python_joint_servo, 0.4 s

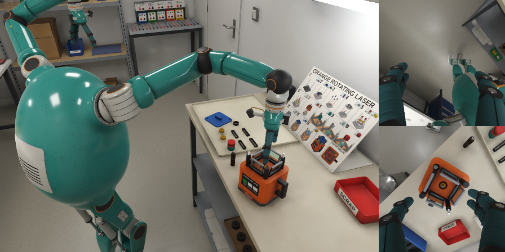R joints 105 40 102 91 77 91 58, 245 -654 199, -2 -1 -100, 97 23 -2, 107, tips 0 -66 146, 12 58 146, -12 58 147. L joints 129 94 -79 114 -51 111 -36, 300 300 391, 0 0 -100, 0 -100 0, 126, tips 0 75 145, 12 -74 147, -12 -74 147. Torso joints 483. Base. Camera -486 -869 772, 67 49 -55, 57 -82 -3
right.servo_j([1.824, 0.703, 1.774, 1.580, 1.348, 1.591, 1.006])
right.gripper.move(0.107)
right.move_thumb(0.000, -0.066, 0.146)
right.move_index(0.012, 0.058, 0.146)
right.move_middle(-0.012, 0.058, 0.147)
left.servo_j([2.255, 1.641, -1.376, 1.984, -0.888, 1.934, -0.629])
left.gripper.move(0.126)
left.move_thumb(0.000, 0.075, 0.145)
left.move_index(0.012, -0.074, 0.147)
left.move_middle(-0.012, -0.074, 0.147)
torso.move(0.483)
base.move(0.000, 0.000, 0.000)

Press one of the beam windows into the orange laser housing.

right.servo_j([1.924, 0.662, 1.786, 1.631, 1.271, 1.546, 0.359])
right.gripper.move(0.078)
right.move_thumb(0.000, -0.052, 0.146)
right.move_index(0.012, 0.040, 0.147)
right.move_middle(-0.012, 0.040, 0.147)
left.servo_j([2.252, 1.640, -1.378, 1.983, -0.890, 1.932, -0.631])
